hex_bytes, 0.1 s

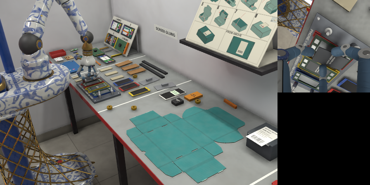R -359 755 1653, -10 99 -6, 86 12 50, 41, tips 0 -31 134, 25 12 133, -25 12 133. Base. Camera 808, -3 47 88, 100 7 0

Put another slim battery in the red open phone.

7FD805840800800800D0A800800800800800800800800800800800800
